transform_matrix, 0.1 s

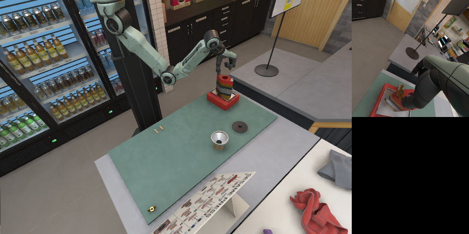R 294 547 1075, 0 0 -100, -22 98 0, 47, tips 15 12 148, 20 103 150, 8 52 89, -13 48 79. Base. Camera 1157 56 1685, -68 12 -72, 27 96 -10
matrix: -0.975 -0.220 -0.003 0.294 -0.220 0.975 0.003 0.547 0.003 0.003 -1.000 1.075; gripper: 0.047; thumb: 0.015 0.012 0.148; index: 0.020 0.103 0.150; middle: 0.008 0.052 0.089; ring: -0.013 0.048 0.079
base: 0.000 0.000 0.000

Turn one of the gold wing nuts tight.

matrix: -0.976 -0.219 -0.004 0.294 -0.219 0.976 0.001 0.548 0.003 0.002 -1.000 1.074; gripper: 0.051; thumb: 0.019 0.007 0.148; ring: -0.013 0.049 0.079
base: 0.000 0.000 0.001
